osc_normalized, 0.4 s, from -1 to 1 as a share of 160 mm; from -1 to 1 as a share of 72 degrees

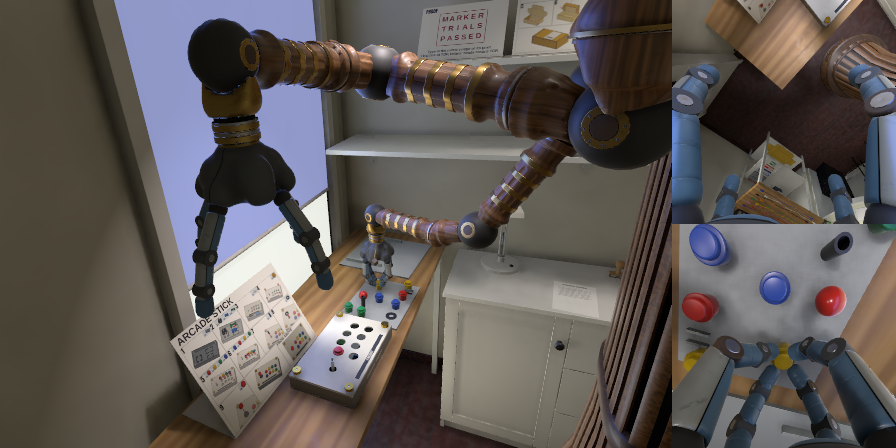R 700 -364 896, 0 0 -100, 89 -45 0, 23, tips 0 -22 178, 21 0 178, 0 20 178, -21 0 178. L 526 486 1450, 0 0 -100, 0 -100 0, 195, tips 0 110 179, 110 0 179, 0 -110 179, -110 0 179. Base. Camera 173 873 1722, 45 -80 -39, -88 -46 -7

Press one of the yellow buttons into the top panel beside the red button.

[-0.001, 0.000, 0.017, 0.000, 0.000, 0.000, 0.95, 0.000, 0.022, -0.008, -0.030, 0.000, -0.010, 0.000, -0.023, -0.011, 0.033, -0.005, -0.012, 0.000, 0.000, 0.000, 0.000, 0.000, 0.000, -1.00, 0.000, 0.000, 0.000, 0.000, 0.000, 0.000, 0.000, 0.000, 0.000, 0.000, 0.000, 0.000, 0.000, 0.000, 0.000]
